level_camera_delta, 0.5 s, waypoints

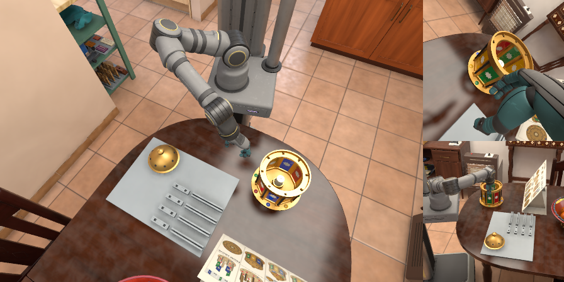R 66 718 375, -23 97 10, 90 25 -37, 46, tips 13 10 104, 17 68 105, 4 69 105. Base. Camera 918, -2 87 49, 100 2 0

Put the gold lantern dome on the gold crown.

R322527532486568484499t500500500i500500500m500501500
